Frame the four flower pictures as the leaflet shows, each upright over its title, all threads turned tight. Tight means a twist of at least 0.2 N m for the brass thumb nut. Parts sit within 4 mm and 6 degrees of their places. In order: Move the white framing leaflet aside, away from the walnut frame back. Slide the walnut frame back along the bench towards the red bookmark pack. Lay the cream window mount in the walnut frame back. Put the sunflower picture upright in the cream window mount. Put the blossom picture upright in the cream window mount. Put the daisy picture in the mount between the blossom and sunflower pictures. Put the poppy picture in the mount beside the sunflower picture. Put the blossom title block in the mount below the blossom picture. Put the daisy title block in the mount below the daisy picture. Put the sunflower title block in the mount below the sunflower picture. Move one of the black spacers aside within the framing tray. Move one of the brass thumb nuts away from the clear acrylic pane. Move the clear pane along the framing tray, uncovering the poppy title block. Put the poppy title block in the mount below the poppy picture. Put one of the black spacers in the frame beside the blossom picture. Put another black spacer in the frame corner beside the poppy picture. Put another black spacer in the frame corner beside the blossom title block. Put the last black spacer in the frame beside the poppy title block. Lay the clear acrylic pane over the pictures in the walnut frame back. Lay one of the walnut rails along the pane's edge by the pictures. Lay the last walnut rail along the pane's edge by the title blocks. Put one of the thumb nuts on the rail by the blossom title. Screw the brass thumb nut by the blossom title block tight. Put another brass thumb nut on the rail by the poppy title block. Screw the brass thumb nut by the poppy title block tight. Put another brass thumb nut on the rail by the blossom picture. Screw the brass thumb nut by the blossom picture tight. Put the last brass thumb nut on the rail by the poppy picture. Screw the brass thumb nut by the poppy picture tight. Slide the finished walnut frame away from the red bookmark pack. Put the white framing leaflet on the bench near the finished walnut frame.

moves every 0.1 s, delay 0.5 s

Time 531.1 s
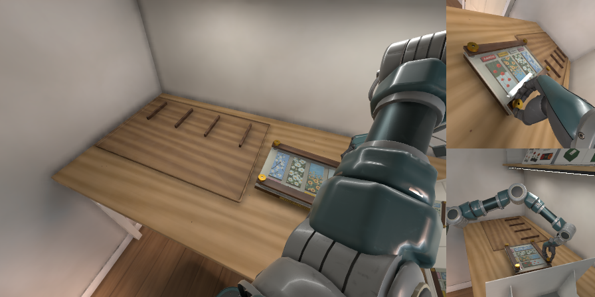C547 R616620345500600500402500519017t514530624i524562625m507563625r490541558l479540553e580526317 E462546

R498498499500560500500
R498499499499559500500e468485506
R498498498499559499500
R499498498499560499500
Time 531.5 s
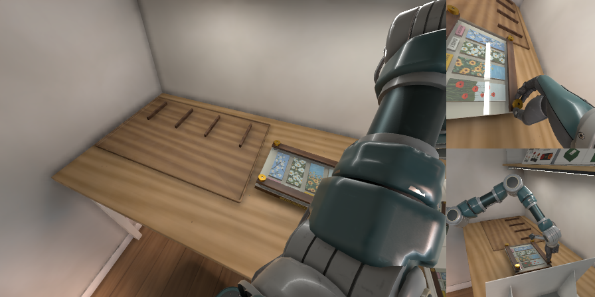C547 R616621345500600500453500588017t514530624i524562625m506563625r490542557l478541551e574515316 E462546

R498498499499560499500e449510523
R498498499499560500500
R498499499499560500500e476512512
R499500499500560500500e507504501
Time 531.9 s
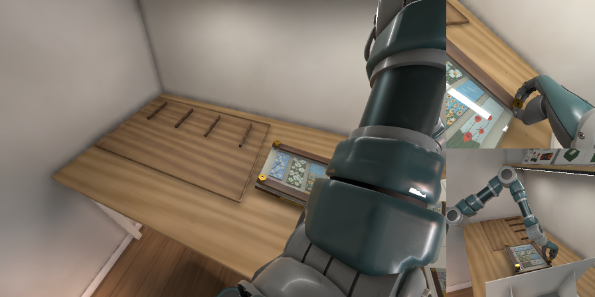C547 R616620345499600501539500592017t515530624i524562625m507563625r490543556l478541551e563506316 E462546

R500499499499560499500i498491497m499493497e537501493
R500499499499555499500t501510497i498494498m500495498e553504489
R500499499499535500500t500503499i500498499m500499499
R499499499499513500500t500501500i500501500m501501500
